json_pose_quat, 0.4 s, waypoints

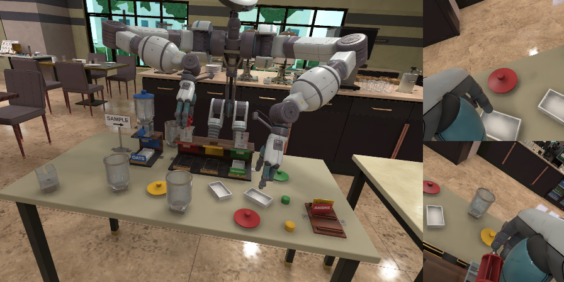R 588 -136 977, 1 0 -100, 100 -7 1, 73, tips 21 11 154, 30 110 154, 6 100 154. L 772 204 850, -16 -23 -96, -97 -14 19, 49, tips 22 -11 153, 21 -105 155, 9 -54 93. Base. Camera 1546 116 1316, -91 -13 -41, -16 98 6
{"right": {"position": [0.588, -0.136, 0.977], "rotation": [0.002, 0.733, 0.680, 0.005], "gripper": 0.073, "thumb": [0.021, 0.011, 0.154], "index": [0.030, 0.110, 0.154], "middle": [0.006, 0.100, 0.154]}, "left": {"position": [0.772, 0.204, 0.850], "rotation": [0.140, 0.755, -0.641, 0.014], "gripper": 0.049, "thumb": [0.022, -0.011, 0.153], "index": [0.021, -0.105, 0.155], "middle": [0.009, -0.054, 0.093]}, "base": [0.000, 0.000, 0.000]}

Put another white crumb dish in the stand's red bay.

{"right": {"position": [0.588, -0.137, 0.977], "rotation": [0.002, 0.733, 0.680, 0.004], "gripper": 0.058, "thumb": [0.024, 0.027, 0.153], "index": [0.030, 0.093, 0.154]}, "left": {"position": [0.796, 0.224, 0.850], "rotation": [0.166, 0.635, -0.753, 0.054], "thumb": [0.021, -0.011, 0.153], "middle": [0.008, -0.054, 0.093]}}
